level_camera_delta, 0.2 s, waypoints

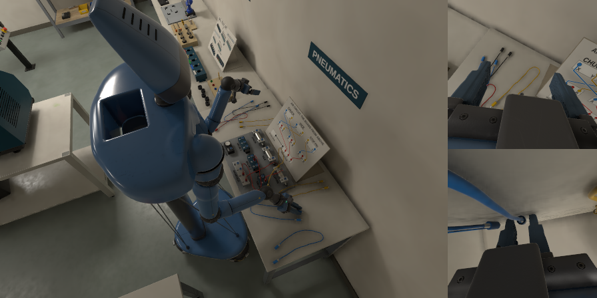R 278 1316 479, 78 58 -24, 30 0 95, 22. L 68 997 1121, 59 64 49, 64 0 -77, 94. Base. Camera 2134, -8 82 57, 100 10 0

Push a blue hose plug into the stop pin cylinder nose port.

R499502500500501500478 L501500500 B500500500
